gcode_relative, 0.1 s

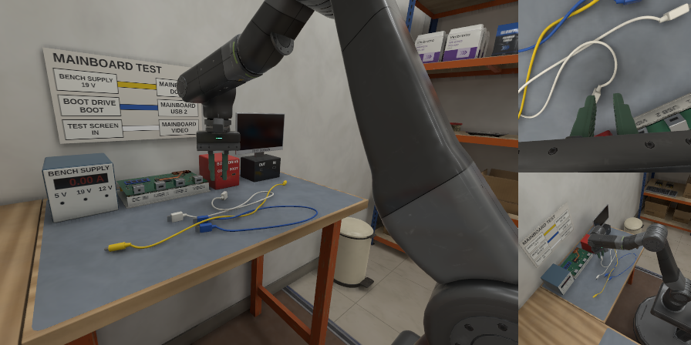R 634 -2 79, 0 0 -100, 39 92 0, 21. Base. Camera 68 310 263, 75 -61 -26, -62 -78 3

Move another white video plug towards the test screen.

G91 G1 X-1.8 Y5.6 Z2.0 A0.0 B0.0 C4.2 S21.2
